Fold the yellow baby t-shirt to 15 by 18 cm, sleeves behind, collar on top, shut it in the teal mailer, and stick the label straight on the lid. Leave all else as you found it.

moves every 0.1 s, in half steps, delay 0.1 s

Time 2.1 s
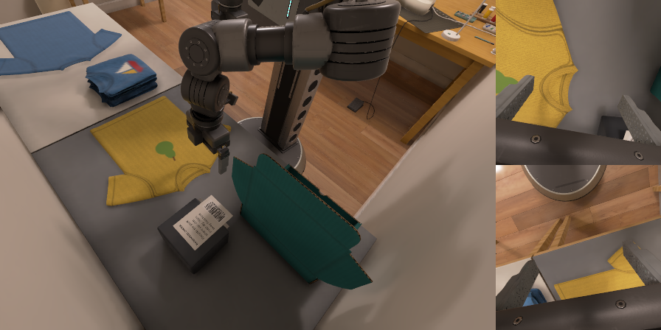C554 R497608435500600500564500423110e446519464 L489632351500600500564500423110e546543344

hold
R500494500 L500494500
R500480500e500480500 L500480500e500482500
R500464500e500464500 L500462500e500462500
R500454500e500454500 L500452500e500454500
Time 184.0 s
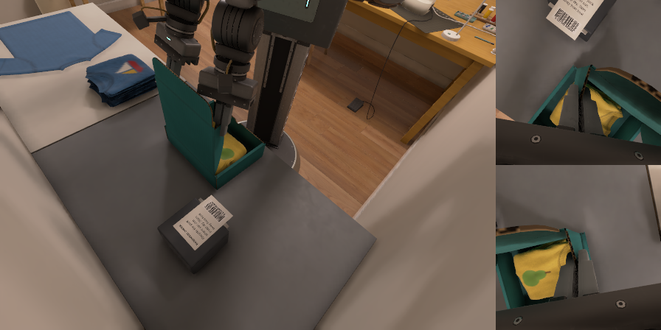C554 R462604384475594477431500573003e433506419 L496604347489594468405500531003e561517363

L498502501498486499500
hold
hold
R501500498500510500500 L503500497501510498500
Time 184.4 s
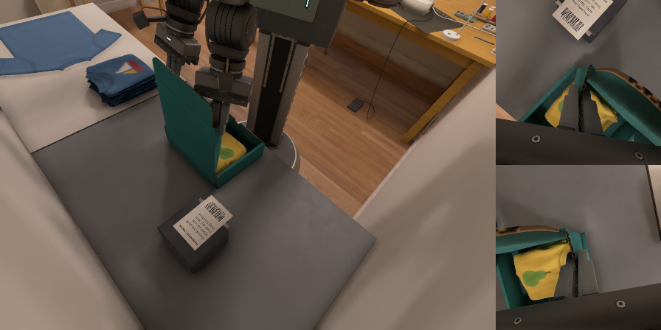C554 R462604384475594476431500573003e433506419 L496604348492594467403500523003e557516365

R503498497502520501500 L507500496501522498500
R505500495502528501500e534486490 L510502494501530498500
R506500493500532500500e544478491 L512502495500534500500
R506500493499536502500e540486488 L514502493500536500500
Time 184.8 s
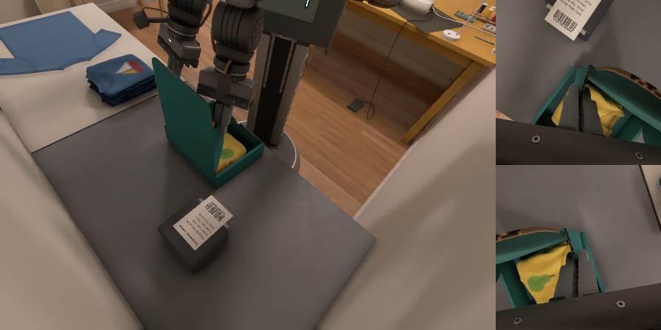C554 R463604383472594481443500582003e437505418 L497604347487594469408500539003e561515364

R505500491499536502500e531498485 L512500493501536498500
R502500492500536500500 L508500494501532498500
R500500492500536500500 L505502495501526498500
R500500494499532502500 L505502495500518500500
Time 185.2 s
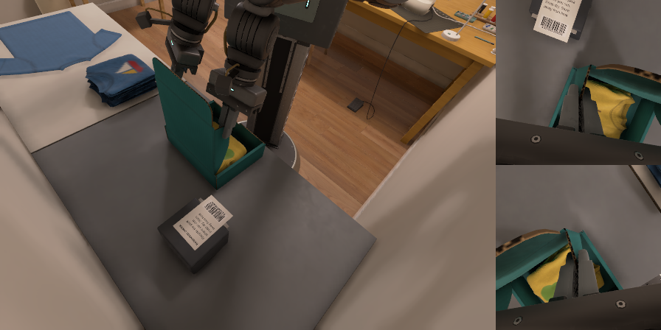C554 R464604382468594488466500594003e443503415 L499604346479594473421500561003e568515361

R500500494499526502500 L505502497500512500500
R499500496499520502500
R499500498502516501500
R498500499500510500500
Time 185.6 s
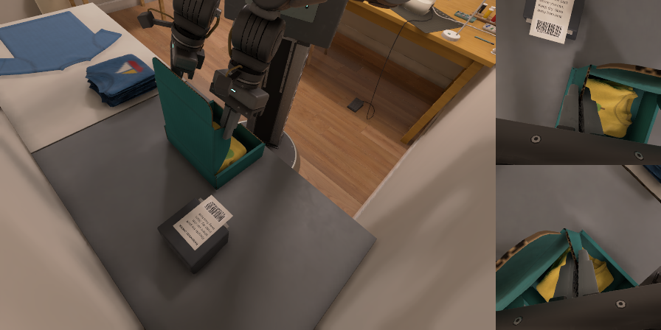C554 R465604380466594494482500598003e446505413 L499604346477594474426500567003e571515359

hold
hold
R497498505501490502500 L504502499501500498500
R495498509501478502500 L504502499501500498510
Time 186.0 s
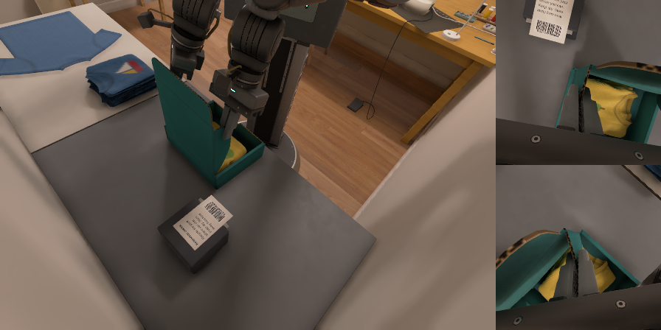C554 R465604380467594494484500599003e446505413 L499604346477594474426500567003e571515359

R493500511501468502500 L504502499501500498507
R495500511501464502500 L502500501501500498511
R495498509502464501507e486488515
R495498509500468500500 L500498500500500500517
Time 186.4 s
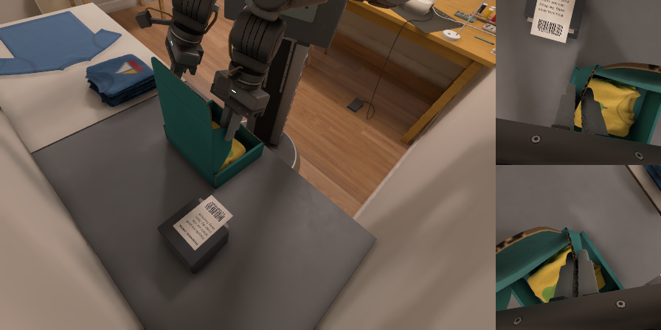C554 R464604382468594487461499592003e443504415 L500604345478594475426501567010e571515359

R498500508500472500500 L500500500
R498500506500474500500 L500500500500500500508
R497500503500480500500
R497500503500486500500 L500500500500500500509
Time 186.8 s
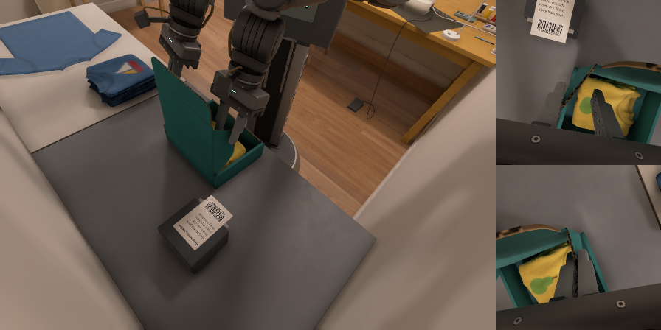C554 R463604384471594481443500582003e440502418 L500604345478594475426500567035e571515359

R499500502502492501500
hold
hold
hold
R498500499 L501500498
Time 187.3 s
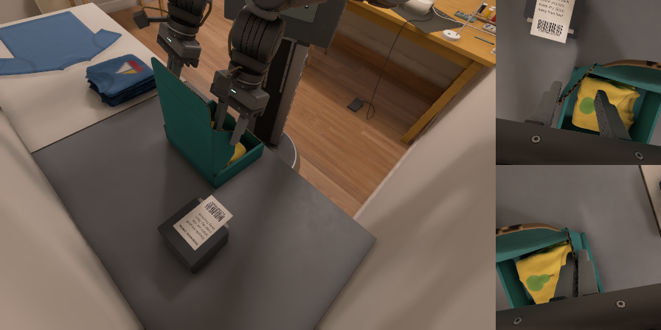C554 R463604384472594480439499579003e438502419 L500604345478594475426500567044e571515359

R497500495 L499500496 B498500500
R496500491 L496500491 B495500500
R497500489 L495500488 B493500500
R495498486 L495498488 B492500500
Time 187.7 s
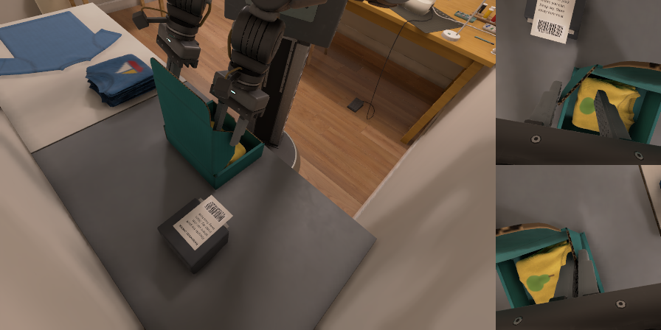C554 R462604384472594480439499579003e438503419 L500605345478594475426500567044e571516360

R494498484 L494498484 B490500500
R491500479 L491500479 B489500500
R492500477 L492500477 B488500500
R491500473 L490500475e489500503 B486500500
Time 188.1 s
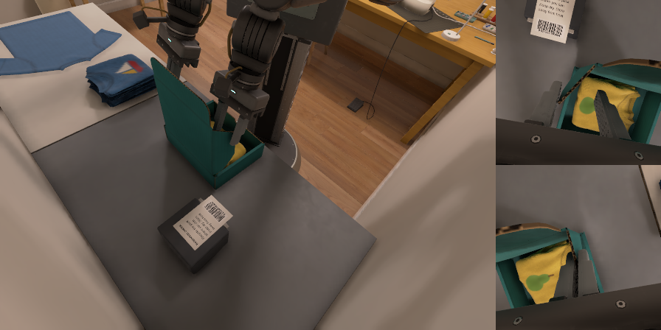C554 R462604384473594480439499579003e439504423 L500604345478594475426501567044e572517364

R491500473 L488500474 B485500500
R491500473 L489498472 B485500500
R489500470 L489498470 B484500500
R488500468 L488500468 B483500500
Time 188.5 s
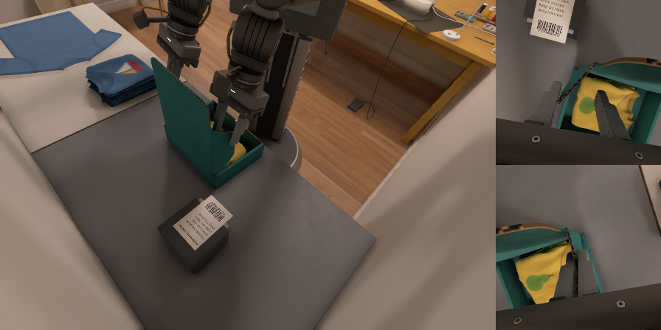C554 R462604384473594480439499579003e441505427 L499604345478594475426501567044e572517370

R487500470e507502496 L489500470 B484500500
R487498470 L489500470 B484500500
R489498470 L489500470 B484500500
R489500470 L489500470 B484500500
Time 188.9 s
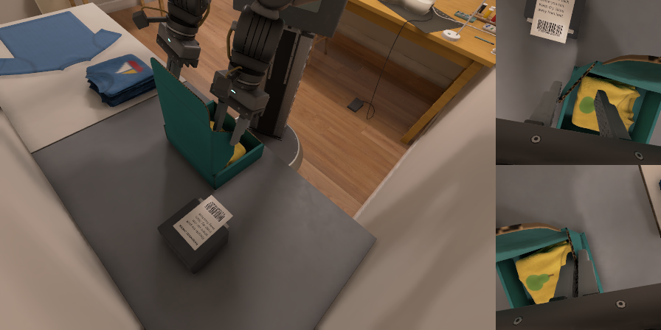C554 R462604384473594480439499579003e444506433 L500604345478594475426501567044e572519377

R490500475 L490500475 B486500500
R490500475 L490500475 B486500500
R492500477 L492500477 B487500500
R493500480 L491500479 B489500501
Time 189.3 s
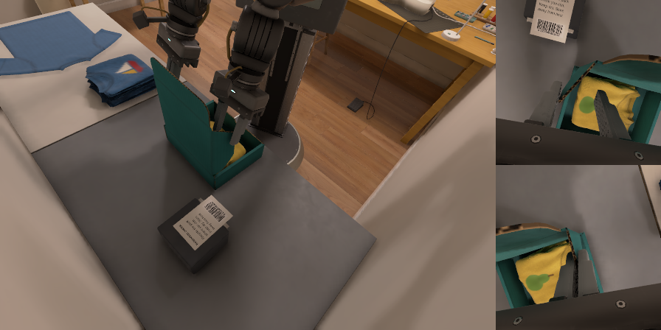C554 R462604384473594480439499579003e447508438 L500604345478594475426501567044e571521383

R493500481 L492500483 B491500501
R494500484 L494500484 B492500500
R497500489 L497500487 B494500500
R498500493 L498500493 B496500500
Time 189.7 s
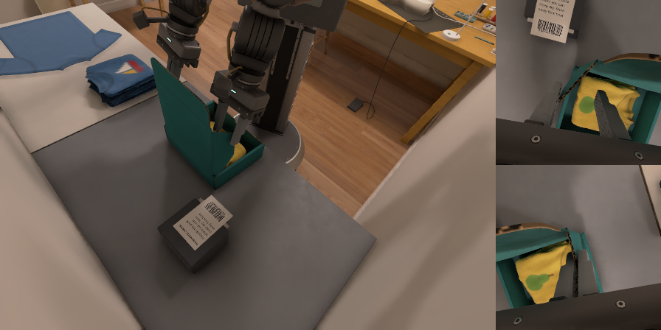C554 R463604384473594480439499579003e449509440 L500604345478594475426501567044e570523388

hold
hold
hold
R500500500500500500506 L498500499505498495496
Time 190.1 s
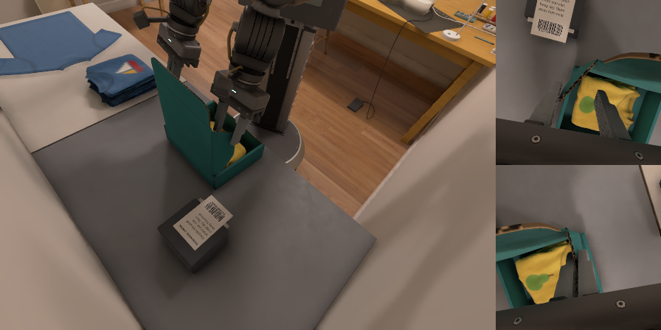C554 R463604384473594480439499579003e450510441 L500604345478594475426501567044e569523389

L496500501513496491500
L491500504516494488496
L488500505514494487496
L491500504513494489500
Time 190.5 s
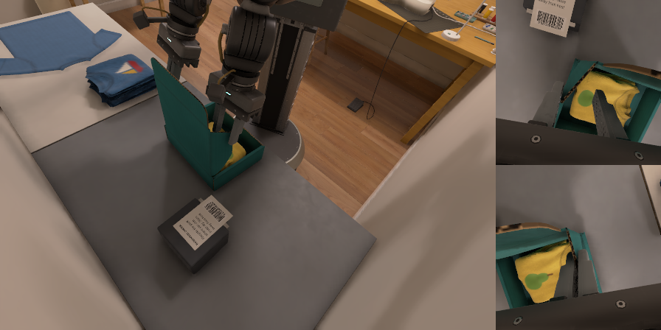C554 R463604384473594480439499579002e450510441 L499605345485597482424500565036e562525392

L495498503513494491496
L495498503508496494500
L497498503503500497496
hold
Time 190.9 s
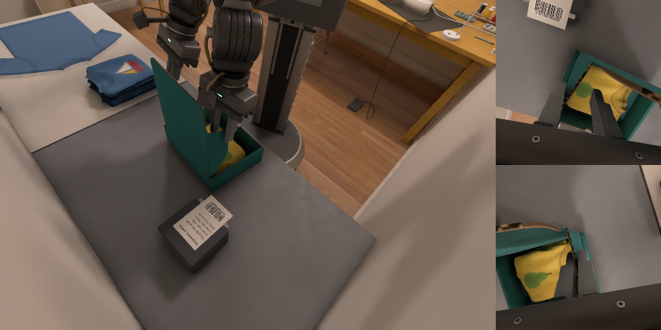C554 R462604384473594480439499579002e450510441 L497604346491599489422500562028e550531400

L502500501500500500496
hold
L500500500500500500496
hold
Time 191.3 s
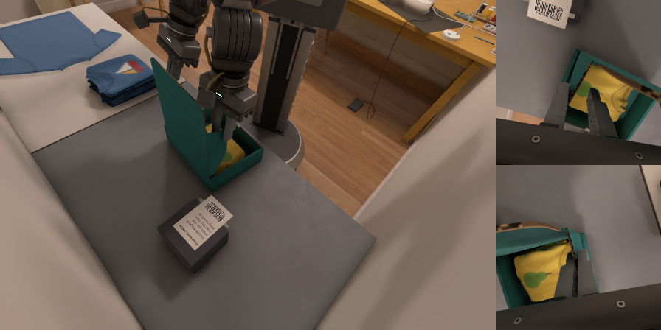C554 R463604384473594480439499579002e450510441 L498604346491599489422500563021e549531400

L500500500500500500496
hold
R500500500500498500512 L500500500500500500496
R500498500500492500500
